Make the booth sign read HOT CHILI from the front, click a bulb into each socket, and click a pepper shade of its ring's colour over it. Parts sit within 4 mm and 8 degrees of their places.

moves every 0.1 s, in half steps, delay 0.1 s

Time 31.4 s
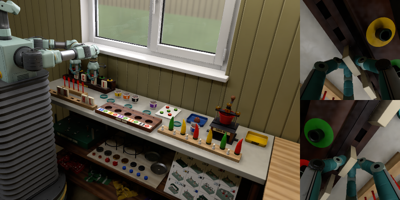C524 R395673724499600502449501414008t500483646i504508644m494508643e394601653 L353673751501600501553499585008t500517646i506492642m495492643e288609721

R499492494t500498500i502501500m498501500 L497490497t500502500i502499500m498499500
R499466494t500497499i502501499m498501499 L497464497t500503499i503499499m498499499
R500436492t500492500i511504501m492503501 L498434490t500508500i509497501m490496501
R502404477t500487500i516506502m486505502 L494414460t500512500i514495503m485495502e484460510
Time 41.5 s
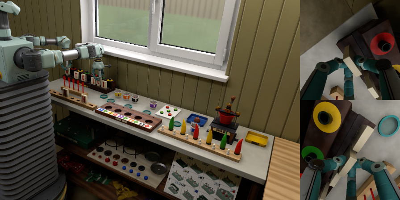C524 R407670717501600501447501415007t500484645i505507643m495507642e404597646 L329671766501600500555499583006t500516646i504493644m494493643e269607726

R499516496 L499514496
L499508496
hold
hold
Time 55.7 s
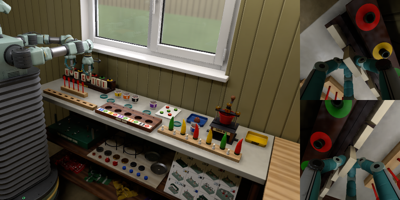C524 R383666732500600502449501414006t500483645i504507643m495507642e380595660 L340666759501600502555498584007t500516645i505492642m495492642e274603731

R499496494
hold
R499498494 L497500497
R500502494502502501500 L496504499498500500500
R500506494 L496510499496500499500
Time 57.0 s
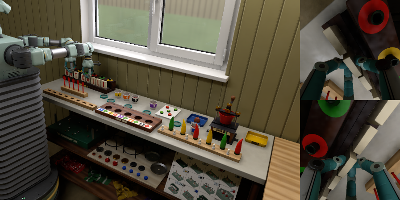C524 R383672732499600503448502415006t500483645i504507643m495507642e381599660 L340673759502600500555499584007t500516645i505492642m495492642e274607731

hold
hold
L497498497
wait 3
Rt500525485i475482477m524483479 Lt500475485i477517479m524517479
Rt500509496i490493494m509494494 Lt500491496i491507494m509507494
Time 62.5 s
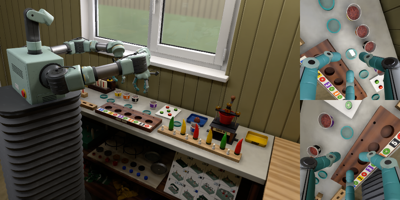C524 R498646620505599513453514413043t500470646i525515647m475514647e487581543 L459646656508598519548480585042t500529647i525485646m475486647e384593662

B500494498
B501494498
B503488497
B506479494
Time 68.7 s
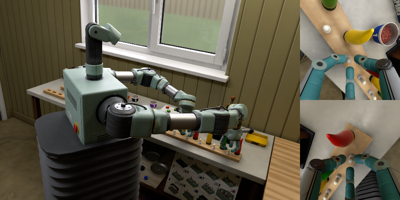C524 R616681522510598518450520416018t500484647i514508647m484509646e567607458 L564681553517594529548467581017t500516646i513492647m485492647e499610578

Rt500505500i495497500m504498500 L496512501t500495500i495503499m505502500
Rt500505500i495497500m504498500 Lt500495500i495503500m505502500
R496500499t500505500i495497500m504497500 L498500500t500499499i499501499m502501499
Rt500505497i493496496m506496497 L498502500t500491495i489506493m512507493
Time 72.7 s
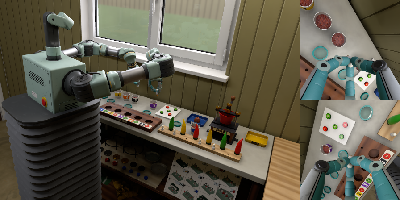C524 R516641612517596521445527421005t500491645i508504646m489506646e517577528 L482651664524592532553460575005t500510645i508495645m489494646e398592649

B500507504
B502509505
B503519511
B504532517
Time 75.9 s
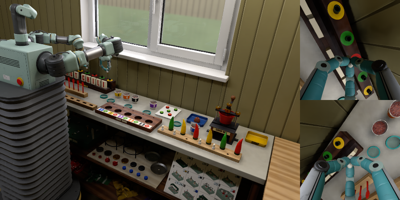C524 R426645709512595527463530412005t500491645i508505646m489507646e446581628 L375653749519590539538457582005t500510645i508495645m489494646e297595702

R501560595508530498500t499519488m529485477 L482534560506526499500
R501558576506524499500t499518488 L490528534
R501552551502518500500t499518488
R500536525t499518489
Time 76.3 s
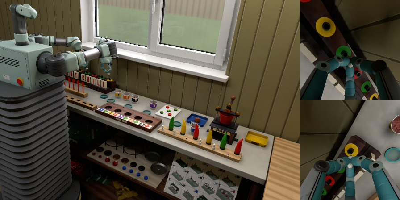C524 R427655722516595527451532419005t500491645i508505646m489507646e436589638 L373658757524589538547455576005t500510645i508495645m489494646e296600702

hold
hold
R500500498
hold
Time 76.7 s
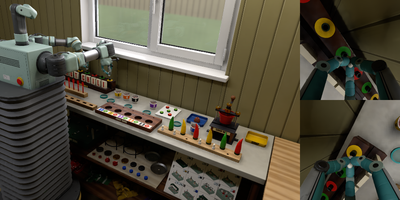C524 R427658724517595527450532420005t500491645i508505646m489507646e435591640 L373658757524589539547454576005t500510645i508495645m489494646e296600702

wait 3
Lt500482489m529515477
L499496496
hold
L499496496
hold
hold
R501500496t499526481i464483466m537479462 L498500499498502500500t500473481i465518467m537520463
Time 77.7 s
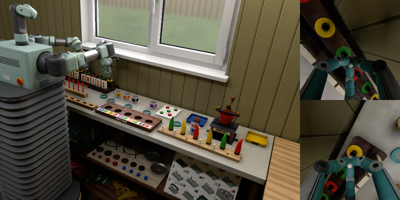C524 R427658724517595527450532420005t500491645i508505646m489507646e434591640 L373658757524589539547454576005t500510645i508495645m490494646e296600702

R503502495498500500500t499528479i462481462m539478458 L498504500497502503500t500471479i463519464m539521460
R503508497497500503500t499529479 L498510500495502503500i463519463m539522459
R504512499491500504500t499528479m539478458 L500514500493500504500
R505516503484500510500t499528480 L502516501489500507500t500472479
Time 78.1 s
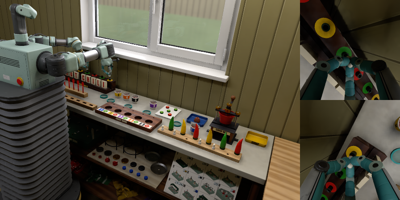C524 R427659724516595525449530419004t500492645i508504646m489507645e434592640 L373659757523590536548457576004t500509645i508495645m490494646e297600702

R506518509477500514500t499528480 L503518505484500510500
R504522507479500514500t499528480 L504522507479500516500
R500528502t499528480 L505528505479500514500
R500534498t499528480m539478459 L505532503484500510500
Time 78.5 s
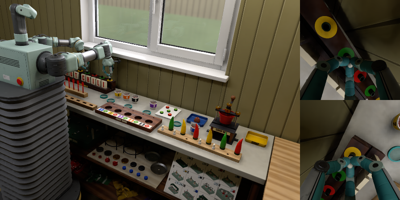C524 R428663725509598515448517417004t500492645i508504646m489507645e426595646 L374663758517595527551468580004t500509645i508495645m490494645e307601700

R499536496t499528480 L501536498
R497546497 L501548496
R497556497t500530476i463479461m537479464 L501558496t500470477i464521463m537521463
R497556497 L501556496
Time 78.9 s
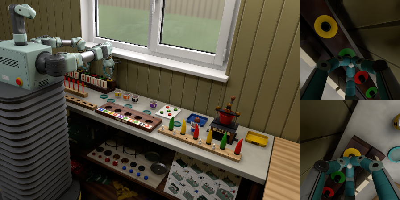C524 R428664725510598516448518417004t500490645i508503645m489505644e424597647 L374664758516596525551471581005t500512646i508498644m490496644e313602698

R498556499 L501556498
Lt500466475i463516465m536518466
Rt500534475i463482464m537482466
hold
hold
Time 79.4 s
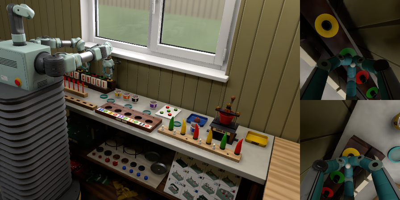C524 R428664724510598516448519417005t500488646i508501644m489503644e423598647 L374664758516595525551470581006t500514646i509501643m491498642e313603698

R500526500498500500500t500521488i477489483m523489484 L501524498499502502500t500479488i477510484m522511485
R499502496t500502499i497499499m503499499 L499502496500502500500t500498499i497501499m503501499
R499496496500500500500t500499500i501501500m499500500 L499496496t500501500i501499500m499499500
R499492496502500500500t500497500i502501500m499501500 L499492496502500500500t500502500i502498500m498498500
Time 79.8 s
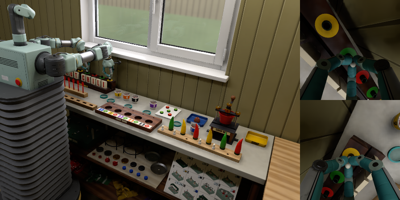C524 R428664724509598516447518417007t500487646i508501644m488503644e425597646 L373664758516595525551470581008t500516647i509501643m489499643e311603698

R498478492513500493500t500497500i502502500m498501500 L498480492515500492500t500503500i503498501m498498500
R498456484523498486500t500493500i507505501m494504501 L496466484525500485500t500507500i508495502m494496501
R496442470525496485500t500491500i512510501m490508501 L494454468530496480500t500507500i511490503m490492502
R494436454520490489500t500492500i510509501m491508501 L492456451523492484500i509490503m492492503
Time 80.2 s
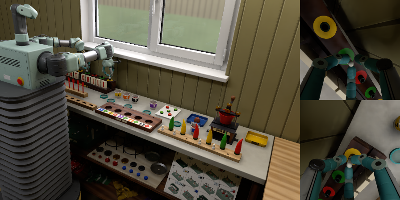C524 R429660724514596524449528418022t500480646i516506645m482508645e434592640 L374661758521592534549460578022t500522647i517495644m483494644e300600702

R498434435503482497500i506506501m496505501 L493466425505484495500t500503500i505493502
R500434419489474505500m500501501 L495476406487476505500
R504440417482472511500 L495482400476474512500
R504450425480476511500 L494488404475476515500
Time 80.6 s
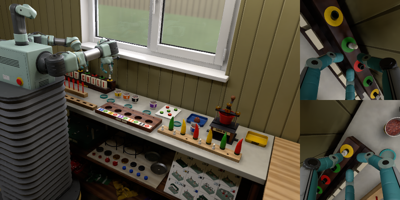C524 R428651715513596526457529414034t500476646i521512646m477512646e441586634 L373657747520591536541459581033t500525647i521488646m479488646e294597703

R501466446485484508500m501500500 L495490433482482511500i500499500
R498480469 L496494460
hold
L497498495
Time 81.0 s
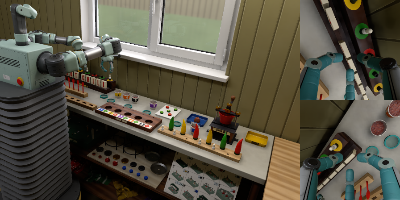C524 R429646707507598519464520409033t500475646i521512646m478512646e446581628 L372656737512595529535469588033t500525647i521488646m479488646e297593702

hold
hold
hold
hold
B500498499
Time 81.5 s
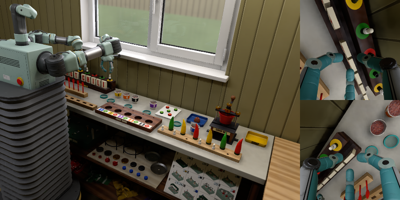C524 R429646707507598519464520409033t500475646i521512646m478512646e446581628 L372656737511595529535469588033t500525647i521488646m479488646e297593702

B500493496
B500486491
B499478486
B499470480
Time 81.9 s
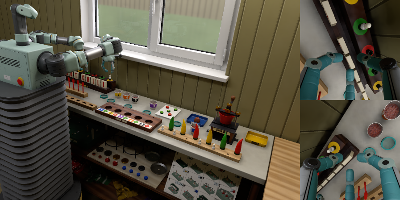C524 R435646703508598518462520410033t500475646i521512646m478512646e451581623 L379656734513595528537469588033t500525647i521488646m479488646e304593700

B498462476
R504498493 B498455471
B497450468
B497445464
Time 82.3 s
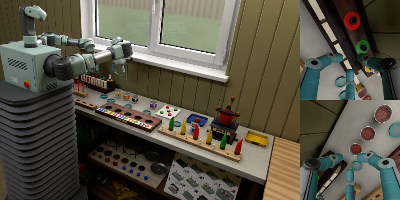C524 R460646685509598518455520413033t500475646i521512646m478512646e470581605 L407656721514595527544469584033t500525647i521488646m479488646e329593694

B496440461
B496435458
B496432456
B496430454
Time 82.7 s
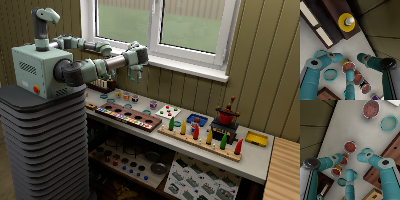C524 R494646656511598517445520419033t500475646i521512646m478512646e494581576 L445656698517595525553469579033t500525647i521488646m479488646e365593680

B495428453
B495428453
B495428454
B495429454
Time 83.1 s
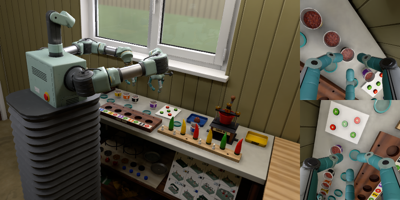C524 R529646618513598515435520427033t500475646i521512646m478512646e517581539 L486656666520595523563469571033t500525647i521488646m479488646e403593659

B495431456
B496434457
B496438460
B497443463
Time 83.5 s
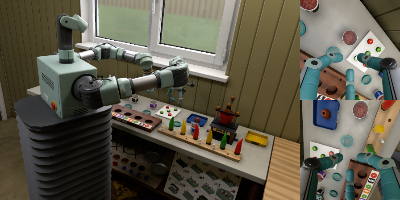C524 R556646579515598514426520435033t500475646i521512646m478512646e535581502 L519656632523595520572469563033t500525647i521488646m479488646e436593636

B497448466
B498454470
B498460474
B499468479
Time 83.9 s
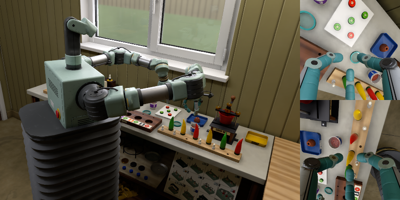C524 R572646550516598513421520442033t500475646i521512646m478512646e544581475 L540656605525595518577469556033t500525647i521488646m479488646e457593617

B499475484
B499483489
B499490494
hold
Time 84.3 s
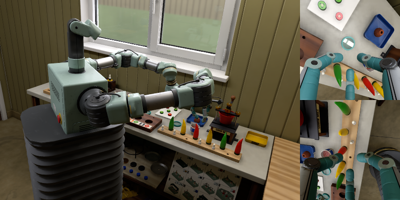C524 R577646538516598512419520445033t500475646i521512646m478512646e547581464 L548656594525595517579469553033t500525647i521488646m479488646e465593609

hold
hold
hold
hold
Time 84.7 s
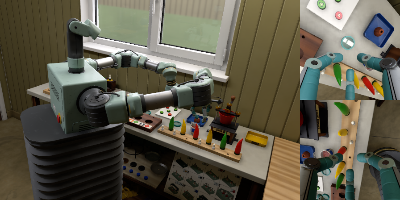C524 R577646539516598512419520445033t500475646i521512646m478512646e547581464 L547656595526595517579469554033t500525647i521488646m479488646e466593608

hold
hold
hold
hold
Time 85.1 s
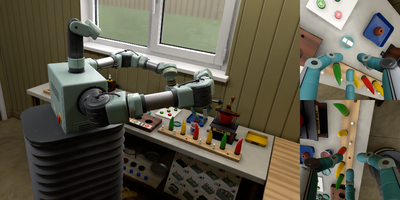C524 R577646538516598512419520445033t500475646i521512646m478512646e547581463 L547656594526595517579469553033t500525647i521488646m479488646e466593608

R517520494501488498500 L496500470500488500500
R538544488501476498500 L496500435502476500500
R562572478503464497500 L497502398502462500500
R578588474503456497500 L498504379501454498500
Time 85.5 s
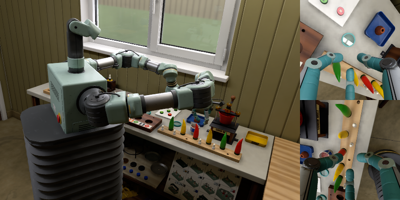C524 R582651537516598514425521437033t500475646i521512646m478512646e548585463 L547656588524595520573469561033t500525647i521488646m479488646e469593605

R584598473503452495500 L498508369501448498500
R582602473503450495500 L498518370501448498500
R569596478503458495500 L496546396502458500500
R549586483503468495500 L496576427502470500500
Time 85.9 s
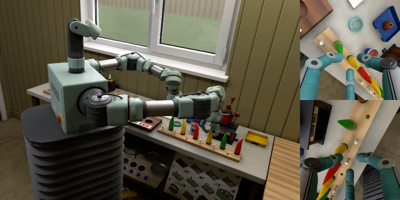C524 R595667533513597519443523421033t500475646i521512646m478512646e549597464 L547659568519595527554467578033t500525647i521488646m479488646e479594593

R529558491 L494594460
L496592483
L497564495
L496534499
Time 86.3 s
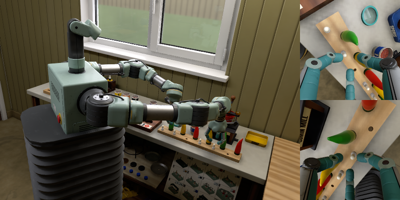C524 R599675532512597521450524417033t500475646i521512646m478512646e548603465 L547673563516594529549467581033t500525647i521488646m479488646e482603588

hold
L496502499
hold
hold
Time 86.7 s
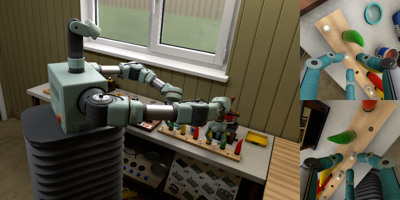C524 R599675532513597521450525417033t500475646i521512646m478512646e548603465 L547675563517594529549467581033t500525647i521488646m479488646e482604587

hold
hold
R494496501
L497496503
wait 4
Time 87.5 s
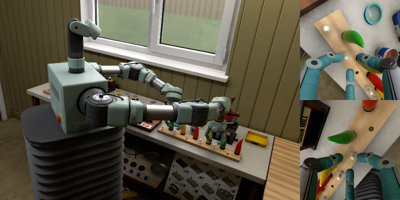C524 R599675532513597521450525417033t500475646i521512646m478512646e548603465 L547675563517594528549467581033t500525647i521488646m479488646e482604588

R496504499500498500500t500504500i497498500m504498500 L496506501t500495500i496502500m504502500
R496514499 L494516501498498499500
R496528499t500504500i496498500 L494530501t500495500
R496536499t500504500i496498500m504498500 L496536501t500495500i496502500m504502500
R496538499t500504500m504498500 L498538500500500500500t500495500i496502500
